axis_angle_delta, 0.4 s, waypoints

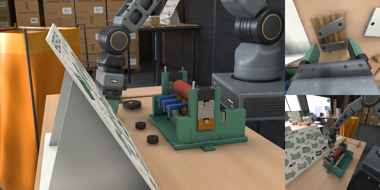R 544 179 30, 17 5 -98, 27 -96 0, 82. Base. Camera 490 1069 297, -5 -97 -25, -100 6 -3

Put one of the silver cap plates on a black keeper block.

position: 0.0 0.0 -0.1; gripper: 5.4
base: 0.0 0.0 -0.1
